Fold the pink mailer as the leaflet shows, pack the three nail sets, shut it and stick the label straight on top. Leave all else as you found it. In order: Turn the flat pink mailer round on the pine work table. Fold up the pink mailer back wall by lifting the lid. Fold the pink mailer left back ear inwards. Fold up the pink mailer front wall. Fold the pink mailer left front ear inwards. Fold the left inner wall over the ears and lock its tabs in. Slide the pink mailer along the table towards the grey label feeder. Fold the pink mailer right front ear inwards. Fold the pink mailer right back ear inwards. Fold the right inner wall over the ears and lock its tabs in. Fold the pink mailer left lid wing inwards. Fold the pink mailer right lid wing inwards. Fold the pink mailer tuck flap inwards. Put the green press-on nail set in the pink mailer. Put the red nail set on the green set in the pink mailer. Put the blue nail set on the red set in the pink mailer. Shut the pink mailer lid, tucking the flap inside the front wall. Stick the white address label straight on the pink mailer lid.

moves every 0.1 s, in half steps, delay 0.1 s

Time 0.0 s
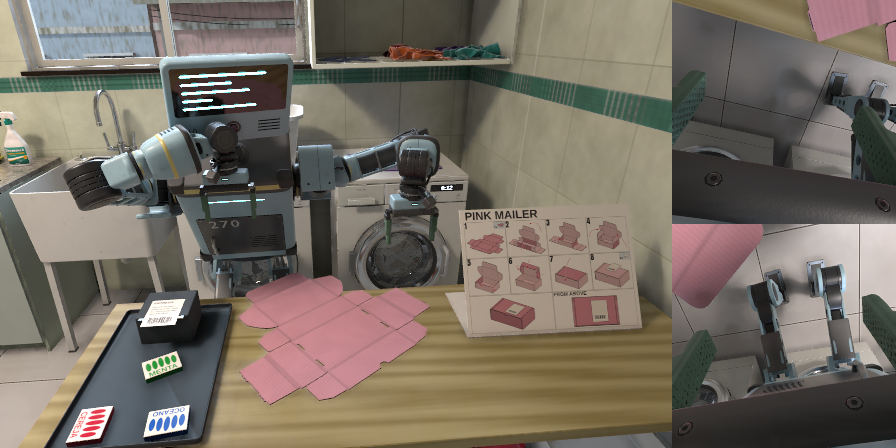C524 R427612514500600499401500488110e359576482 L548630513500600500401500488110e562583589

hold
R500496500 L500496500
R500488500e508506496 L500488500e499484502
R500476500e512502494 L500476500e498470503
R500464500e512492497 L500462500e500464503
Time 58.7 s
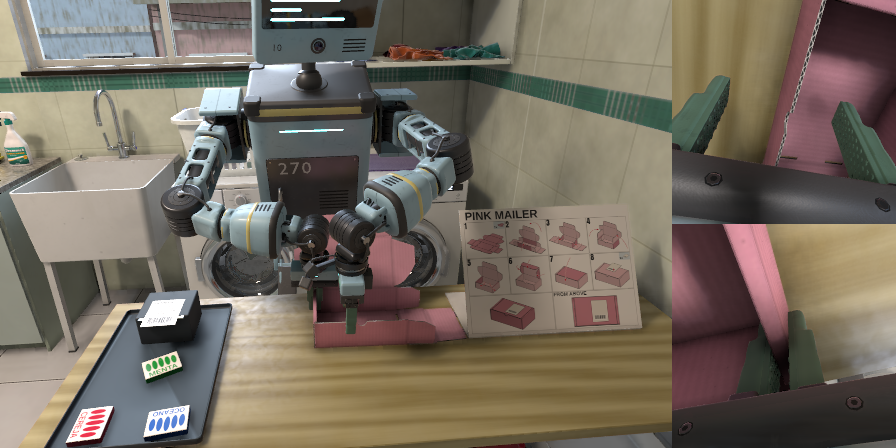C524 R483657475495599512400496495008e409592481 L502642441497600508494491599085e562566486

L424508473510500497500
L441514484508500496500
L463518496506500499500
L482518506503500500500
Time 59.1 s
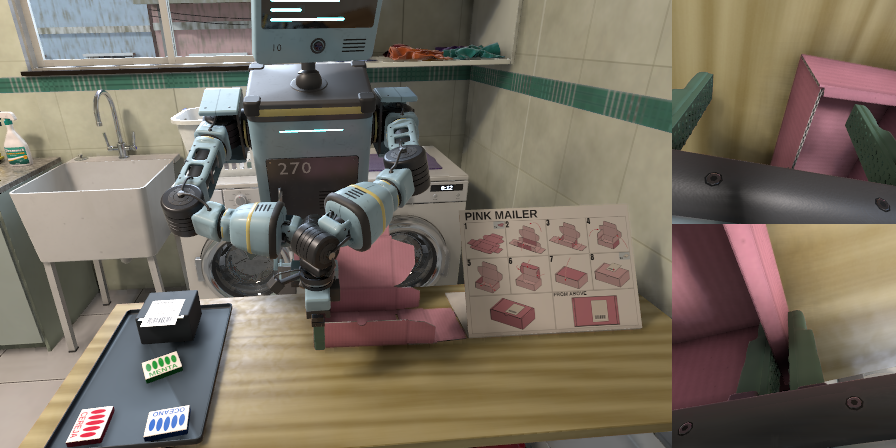C524 R483657475495599512400496495008e409592481 L487645437499599516494483598100e538572484

L495518509
L498518506e499502502
L499520502e496504502
L500522500e498510503
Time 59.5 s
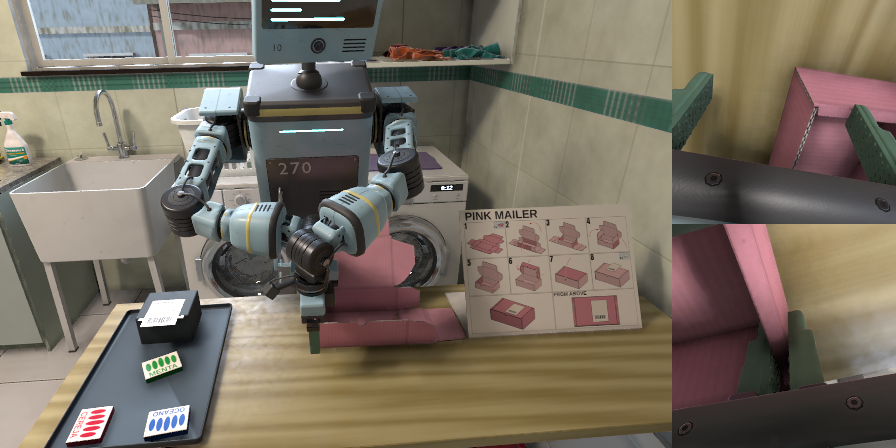C524 R483657475495599512400496495008e409592482 L485648438499598517494483598100e534574485

L502528501e498514503
L502532501
R498496499499500507504 L502536501
L502536501
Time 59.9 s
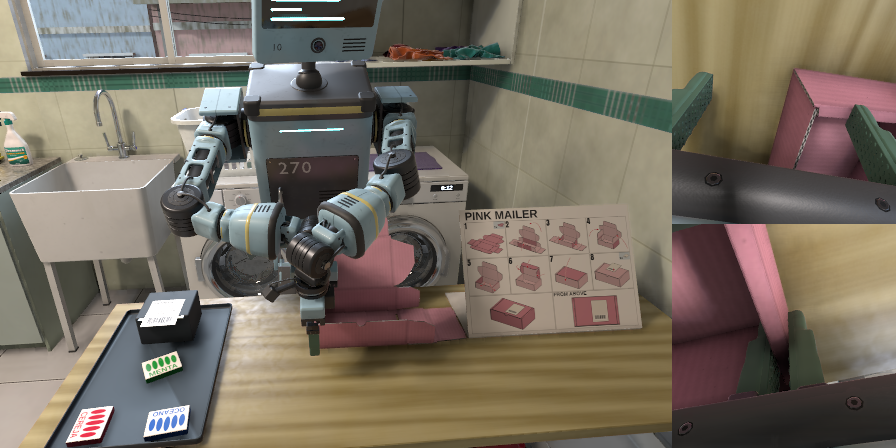C524 R483658475496599512400496495009e409593482 L485649439498598520494480598100e532575485

hold
hold
hold
R500500497500500500497
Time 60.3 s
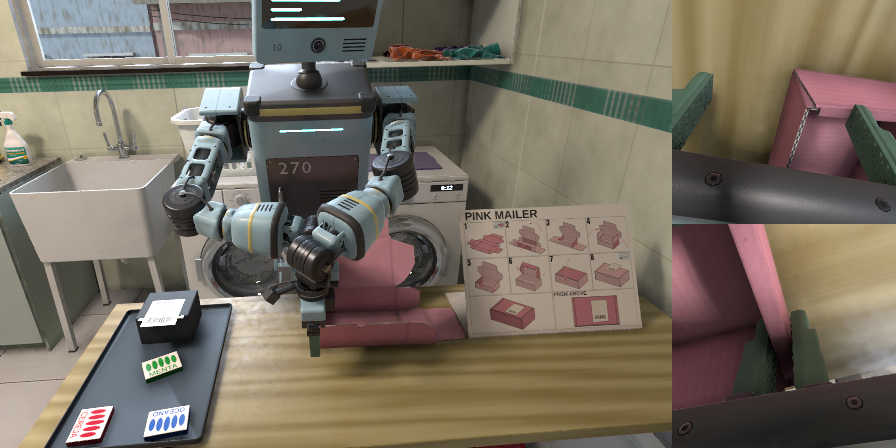C524 R482657475493599512400494495012e410592481 L485649439498598521494479598100e531576486

R500500497
hold
hold
hold
